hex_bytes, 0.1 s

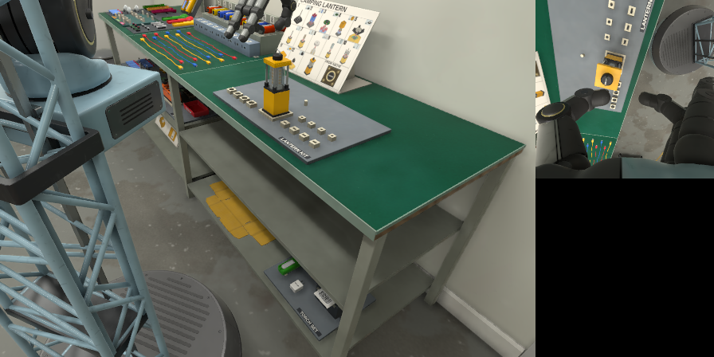R 10 217 953, -1 100 0, -71 -1 -71, 44, tips 0 -35 158, 30 120 161, 0 32 160, -30 115 165. Camera 1288, 1 60 80, 100 -2 0

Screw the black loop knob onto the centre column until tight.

80D857802814806801B63800800800800800800800800800800800800
